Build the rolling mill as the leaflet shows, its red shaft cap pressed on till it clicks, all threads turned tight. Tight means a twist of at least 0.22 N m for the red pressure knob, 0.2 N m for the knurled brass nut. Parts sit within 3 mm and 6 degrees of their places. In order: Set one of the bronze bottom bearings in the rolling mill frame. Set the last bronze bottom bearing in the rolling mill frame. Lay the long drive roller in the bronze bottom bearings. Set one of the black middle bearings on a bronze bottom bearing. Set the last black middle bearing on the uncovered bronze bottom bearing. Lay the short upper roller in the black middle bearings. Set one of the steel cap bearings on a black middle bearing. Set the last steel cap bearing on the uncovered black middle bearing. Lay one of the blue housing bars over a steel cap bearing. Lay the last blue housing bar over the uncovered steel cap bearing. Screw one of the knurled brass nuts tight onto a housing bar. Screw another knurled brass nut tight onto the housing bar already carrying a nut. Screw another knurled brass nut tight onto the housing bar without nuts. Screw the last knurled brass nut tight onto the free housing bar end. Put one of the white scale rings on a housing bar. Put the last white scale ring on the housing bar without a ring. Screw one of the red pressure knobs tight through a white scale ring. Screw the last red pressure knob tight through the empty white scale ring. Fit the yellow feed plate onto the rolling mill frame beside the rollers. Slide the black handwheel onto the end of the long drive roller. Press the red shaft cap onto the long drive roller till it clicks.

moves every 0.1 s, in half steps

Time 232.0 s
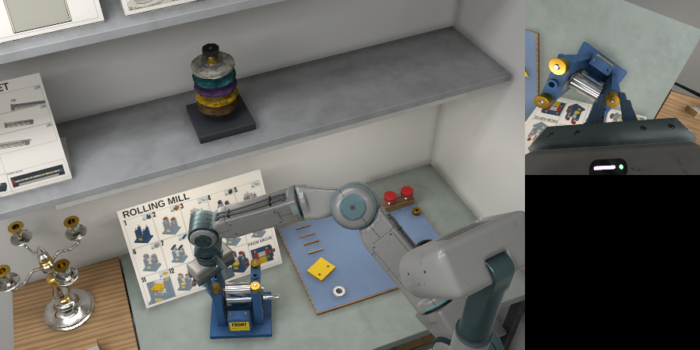C543 R449813477499600500429500430025e535735470

hold
hold
R500500500500508500500
R500500500500546500500
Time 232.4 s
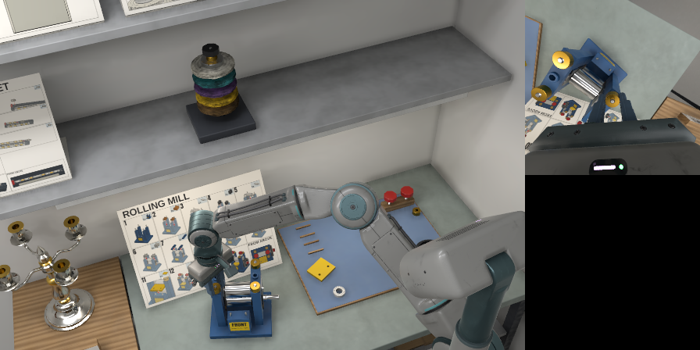C543 R449813477500600500432500427024e535735471

R500500500500588500500
R500500500500612500500
R500500500500618500500
R500500500500618500500
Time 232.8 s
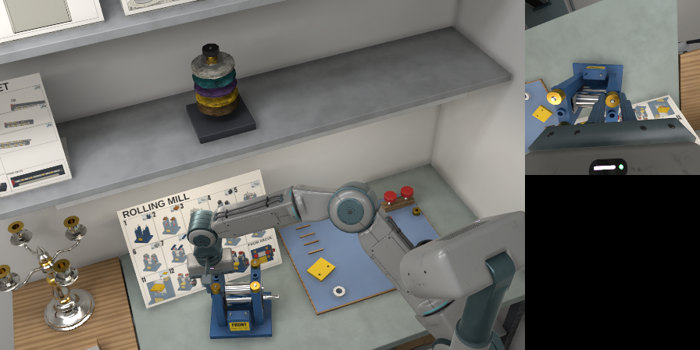C543 R449813477500600500400500498024e534732466

R500500500500618500500
R502500500502618500500
R502500500502618500500
R502500500500618500500
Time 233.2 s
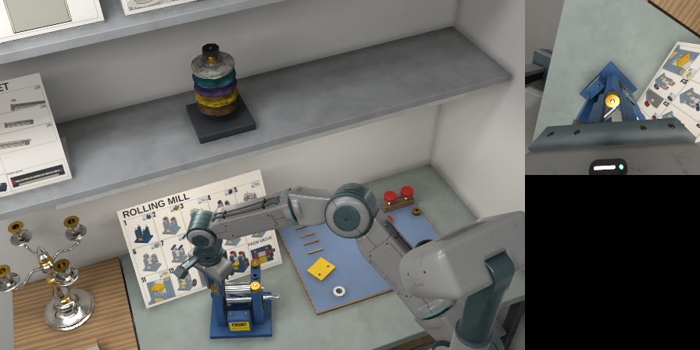C543 R449814477500600500423500564024e532728461

R502500500500620500500e492490478
R502500500500620500500
R502500500500618500500
R502500500500618500500
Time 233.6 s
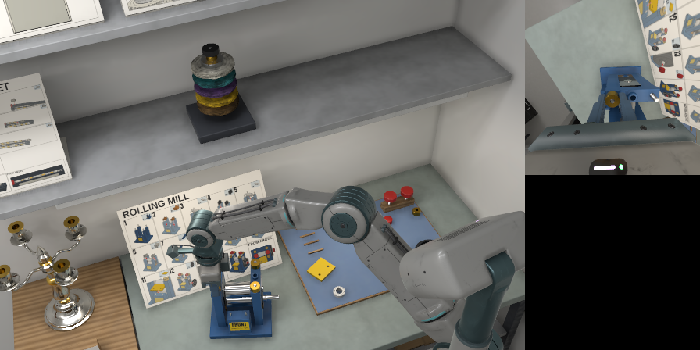C543 R449814477499600500505500600024e530726456

R502500498500618500500
R502500498500618500500
R502500498500618500500
R502500498500618500500
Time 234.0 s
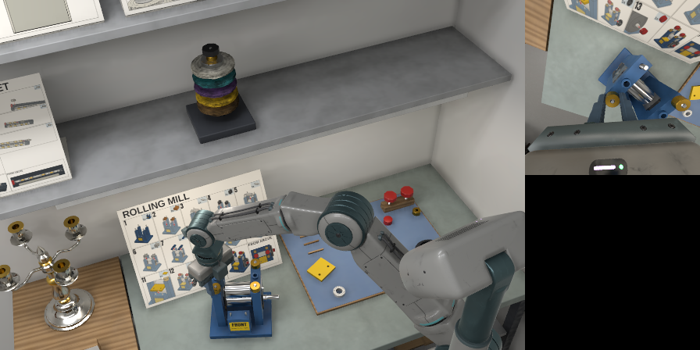C543 R449814477499600500570501572024e528724450

R502500498500618500500
R502500498500618500500
R502500498500618500500
R502500498500618500500
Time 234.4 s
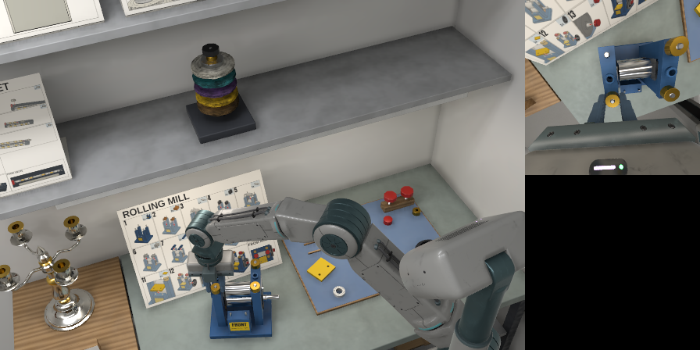C543 R449814477499600500599501488024e525724444

R502500498500618500500
R502500498500618500500
R502500498500618500500
R502500500500618500500
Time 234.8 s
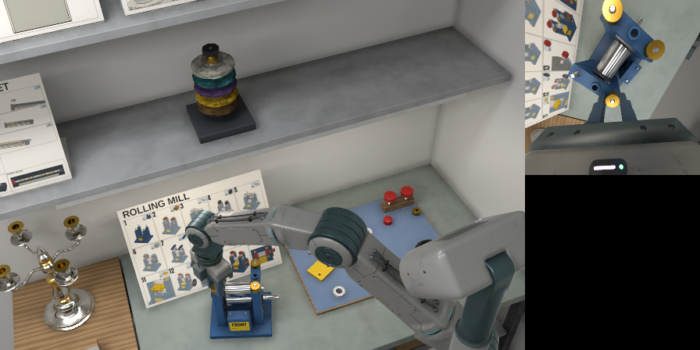C543 R449814477499600500559500419024e523724438

R502500500500612500500
R502500500500574500500
hold
hold
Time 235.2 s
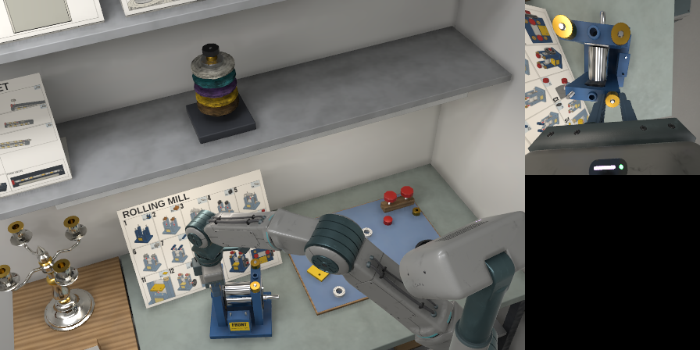C543 R449814477499600500519500402024e521724435

hold
R500500500500500498510
R500500498500500498506
R500500498
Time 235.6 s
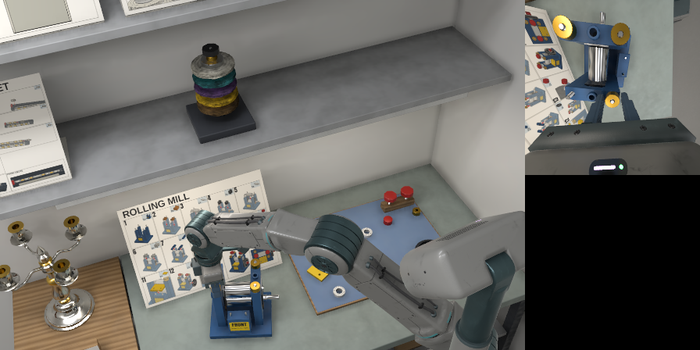C543 R449814477500600500519500402031e520725435

hold
R500500500500474500500
R500500500500432500500
R500500502500398500500
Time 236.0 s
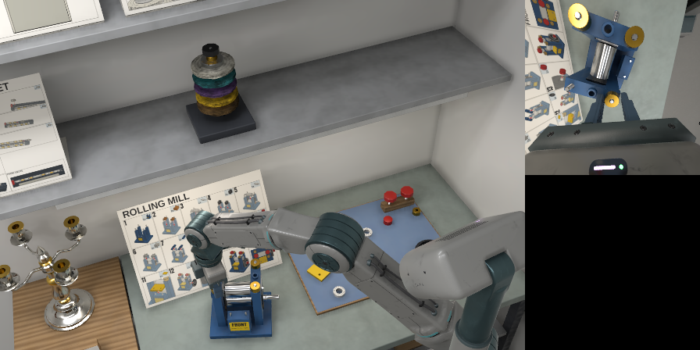C543 R449814476500600500547500412030e521724436

R502498502500384500500
R502498500500382500500
R500500500498382500500
R500500500498382500500
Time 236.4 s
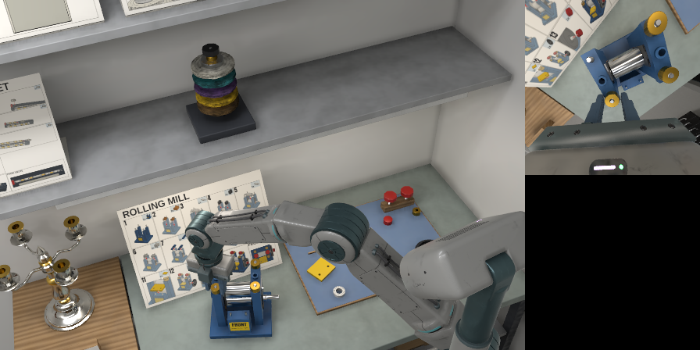C543 R449814477500600500597500474030e524724441

R500500500498382500500
R500498500500380500500e516502534
R502498500500382500500
R502500500500382500500
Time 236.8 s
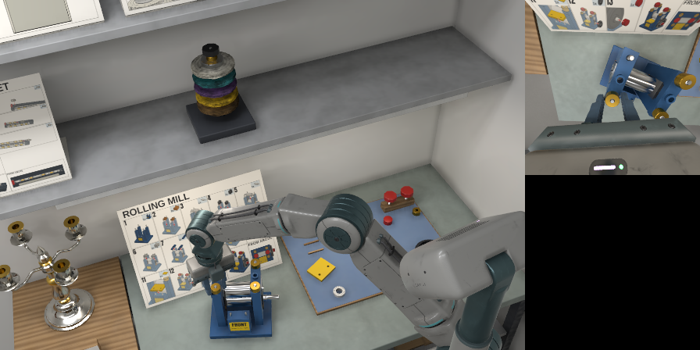C543 R449814477499600500585500553030e527724448

R500500500500382500500
R500500500500382500500
R500500500500382498500
R500500500500382498500
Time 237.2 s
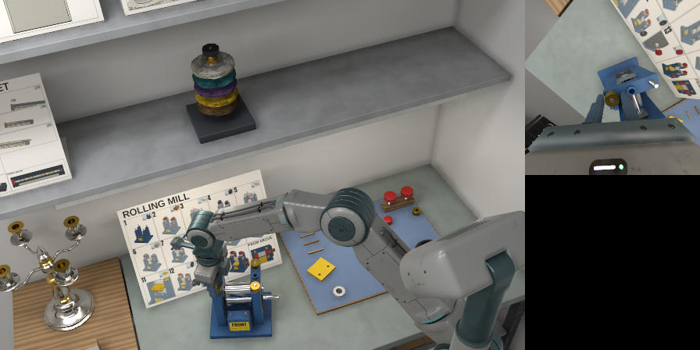C543 R449814477500600500518500598030e529725453

R498500498500382500500
R502500500498382500500
R502500500498382500500
R500500502500382500500
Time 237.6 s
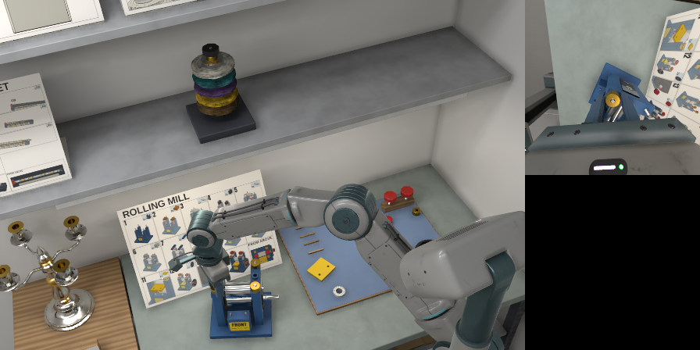C543 R450814477500600500449500586030e531727459

R500500500500382500500
R502500498500382500500
R500500500500382500500
R500500500500382500500e510520531
